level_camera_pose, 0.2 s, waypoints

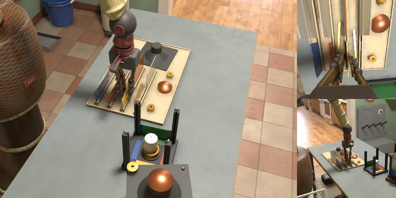R -62 820 826, 1 100 0, 95 -1 -31, 17. Base. Camera 881, 2 72 69, 100 -2 0
R485705457501600500595499469017 B500500500

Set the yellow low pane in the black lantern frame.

R485705457501600500595499469000
